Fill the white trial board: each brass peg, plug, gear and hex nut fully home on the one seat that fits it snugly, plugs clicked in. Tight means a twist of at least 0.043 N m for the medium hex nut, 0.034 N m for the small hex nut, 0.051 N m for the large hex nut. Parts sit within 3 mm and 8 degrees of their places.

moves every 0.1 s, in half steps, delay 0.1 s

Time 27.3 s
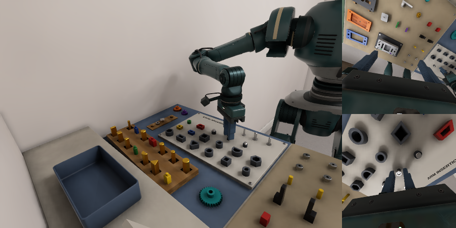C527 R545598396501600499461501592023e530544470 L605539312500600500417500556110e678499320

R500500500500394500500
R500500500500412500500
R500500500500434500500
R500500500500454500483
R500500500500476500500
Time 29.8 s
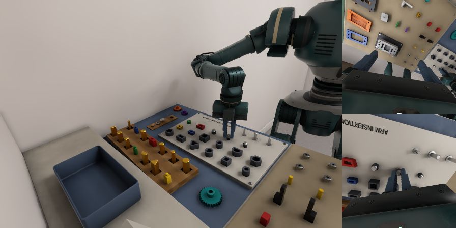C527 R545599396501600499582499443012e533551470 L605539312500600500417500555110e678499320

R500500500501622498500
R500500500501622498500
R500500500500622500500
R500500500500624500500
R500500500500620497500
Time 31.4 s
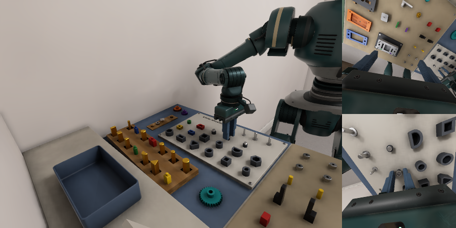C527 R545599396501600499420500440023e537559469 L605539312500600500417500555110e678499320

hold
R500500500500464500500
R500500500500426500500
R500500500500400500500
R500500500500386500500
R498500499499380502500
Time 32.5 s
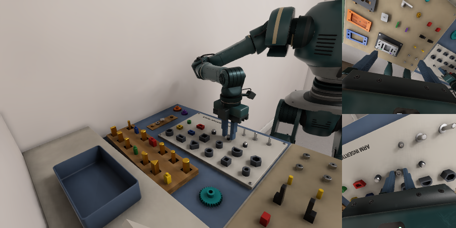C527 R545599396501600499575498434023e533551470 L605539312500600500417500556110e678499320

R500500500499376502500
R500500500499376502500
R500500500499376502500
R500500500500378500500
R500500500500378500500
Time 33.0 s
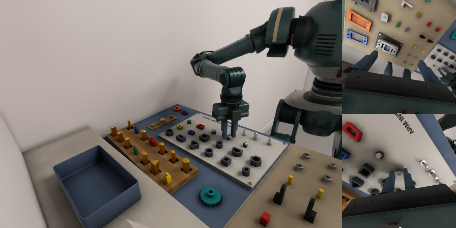C527 R545599395501600499592499539023e531548470 L605539312500600500417500556110e678499320

R500500500500378500500
R500500500499376502500
R500500500499378502500
R500500500500378500500
R500498500500376500500
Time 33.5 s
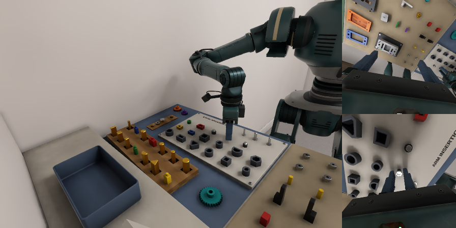C527 R545599395501600499505501600023e530545469 L605539312500600500417500556110e678499320

R499500502500376500500
R499500502499380502500
R500500500499394502500
R501500498500412500500
R500500500502434501500
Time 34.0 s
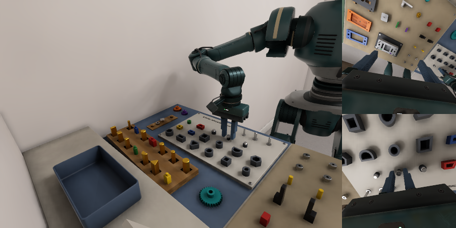C527 R544599396501600499419502558023e529543469 L605539312500600500417500556110e678499320

R500500500502454501483
R500500500500476500500
hold
hold
R500500500500500500500
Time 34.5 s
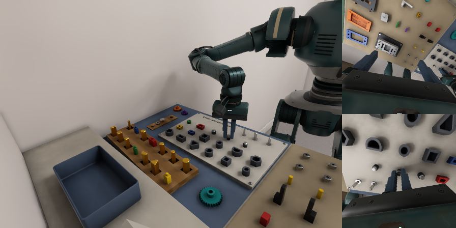C527 R544599396501600499408501539012e529542469 L605539312500600500417500555110e678499320

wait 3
R500500500500536500500
R500500500500574500500
R500500500500598500500
R500500500500610500500
R500500500500614500500
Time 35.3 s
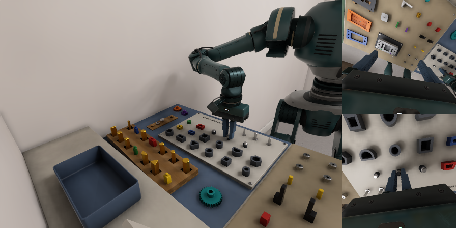C527 R544599396501600499441501581012e530544469 L605539312500600500417500555110e678499320

R500500500500616500500
R500500500498618499500
R500500500498618499500
R500500500501616498500
R501500498501616498500
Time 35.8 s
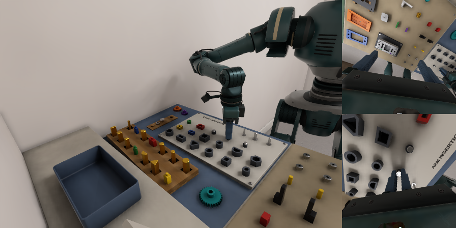C527 R544599396501600499542500591012e531546470 L605539312500600500417500556110e678499320

R501500498500616500500
R501500498498616499500
R501500498498616499500
R500500497500616500500
R500500497500618500500
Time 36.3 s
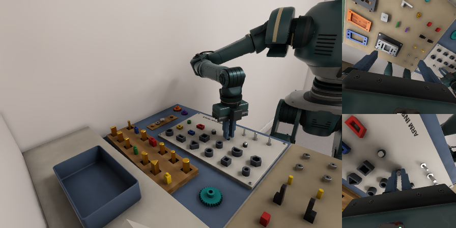C527 R545599396501600499600499508012e532549470 L605539312500600500417500556110e678499320

R500500497498616499500
R498500499498602499500
R498500499500588500500
R498500499500568500500
R498500499500552500500
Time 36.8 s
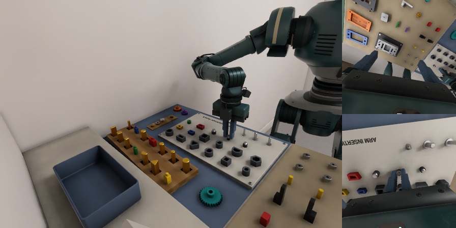C527 R545599396501600500567499426012e533552470 L605539312500600500417500555110e678499320

R498500499500542500500
R498500499500540500500
R498500499500540500500
R498500499498540499500
R498500499498542499500
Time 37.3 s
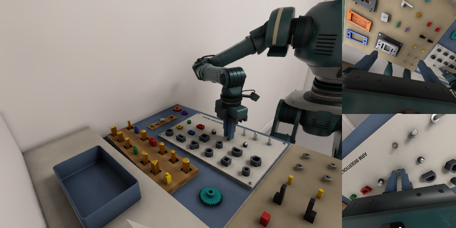C527 R545599396501600500534499406012e534554470 L605539312500600500417500555110e678499320

R498500499500540500500
R498500499500530500500e498498499
R500500500500494500500
hold
hold
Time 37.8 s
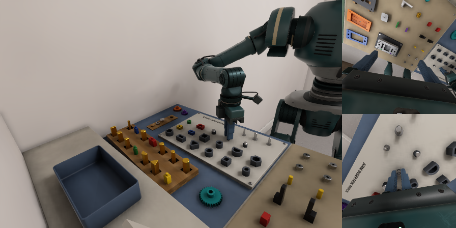C527 R545599396501600499518499402012e534553469 L605539312500600500417500555110e678499320

hold
hold
R500500500500504500500
R500500500500506500500
hold
hold
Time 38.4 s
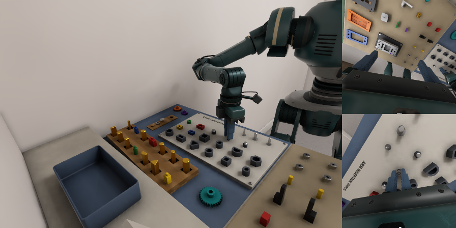C527 R545599396501600499517499401012e534554470 L605539312500600500417500556110e678499320

hold
R500500500500502500510
R500500500500502500509
hold
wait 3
R500476500
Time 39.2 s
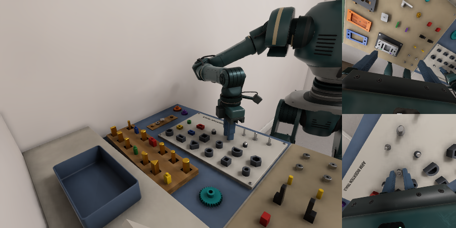C527 R544599396501600499516499401021e534554470 L605539312500600500417500556110e678499320

R497450503500496500507
R483438512500474500500
R464442522500448500500
R445464532500424500500
R437488539500410500500
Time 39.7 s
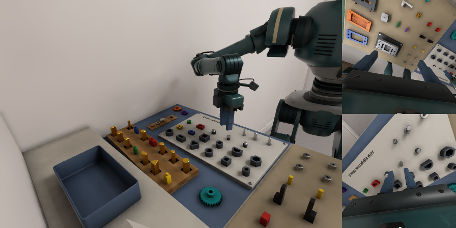C527 R539587399501600499541499409028e531545474 L605539312500600500417500555110e678499320

R434500542500404500500
R432500542500402500500
R432500542500402500500
R432500542500402500500
R434500542499402502500
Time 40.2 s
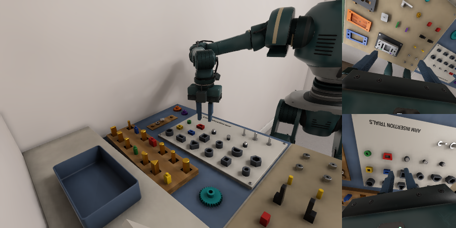C527 R522586410501600499596498472028e532535485 L605539312500600500417500556110e678499320

R432500542499400502500
R432500542500402500500
R433500540500402500500
R434500542500400500500
R433500543499402502500
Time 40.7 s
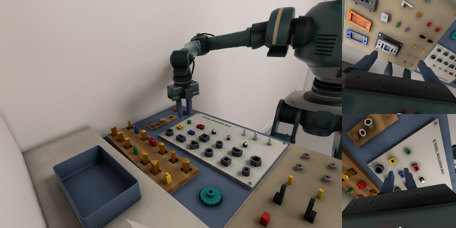C527 R503586420501600499581499558028e533529490 L605539312500600500417500555110e678499320

R433500540499402502500
R432500542500402500500
R433500540500402500500
R434504542500402500500
R444524534499414502500
